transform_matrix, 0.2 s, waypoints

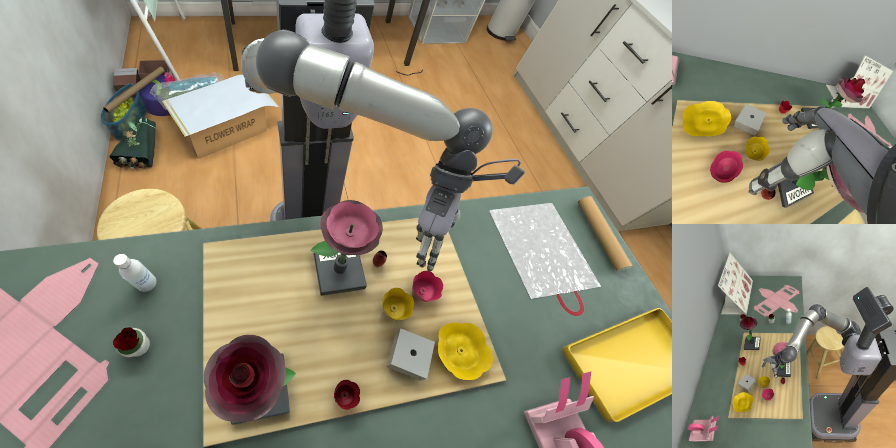R 537 108 1186, 13 27 -95, 71 -70 -10, 81, tips 13 -10 103, 20 89 104, 5 88 105, -8 34 55. Base. Camera 761 -179 1713, -47 18 -86, 18 98 10
matrix: 0.697 0.705 0.130 0.537 0.659 -0.701 0.270 0.108 0.282 -0.102 -0.954 1.186; gripper: 0.081; thumb: 0.013 -0.010 0.103; index: 0.020 0.089 0.104; middle: 0.005 0.088 0.105; ring: -0.008 0.034 0.055
base: 0.000 0.000 0.000

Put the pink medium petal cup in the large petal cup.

matrix: 0.475 0.878 0.058 0.549 0.865 -0.478 0.150 0.137 0.160 -0.021 -0.987 1.085; thumb: 0.013 -0.010 0.104; index: 0.020 0.089 0.105; middle: 0.005 0.089 0.105
